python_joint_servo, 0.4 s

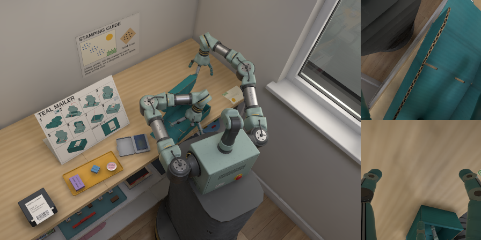R joints 111 24 -111 52 -101 115 -24, 619 -232 955, -6 7 -100, -98 -19 5, 142, tips 0 -82 146, 71 40 147, -71 41 147. L joints 94 1 -86 111 -129 137 141, 339 -10 868, -3 28 -96, 15 95 27, 142, tips 0 109 127, 95 -56 129, -96 -56 128. Torso joints 227. Base. Camera -522 665 2360, 49 -36 -79, -46 -88 11
right.servo_j([1.943, 0.420, -1.938, 0.907, -1.759, 2.014, -0.414])
right.gripper.move(0.142)
right.move_thumb(0.000, -0.082, 0.146)
right.move_index(0.071, 0.040, 0.147)
right.move_middle(-0.071, 0.041, 0.147)
left.servo_j([1.644, 0.026, -1.499, 1.930, -2.255, 2.389, 2.454])
left.gripper.move(0.142)
left.move_thumb(0.000, 0.109, 0.127)
left.move_index(0.095, -0.056, 0.129)
left.move_middle(-0.096, -0.056, 0.128)
torso.move(0.227)
base.move(0.000, 0.000, 0.000)

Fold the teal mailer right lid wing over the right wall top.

right.servo_j([1.944, 0.446, -1.895, 1.056, -1.759, 1.967, -0.235])
right.move_index(0.070, 0.040, 0.147)
right.move_middle(-0.070, 0.041, 0.147)
left.servo_j([1.639, 0.010, -1.533, 1.882, -2.224, 2.401, 2.407])
left.move_index(0.096, -0.056, 0.128)
left.move_middle(-0.088, -0.056, 0.133)
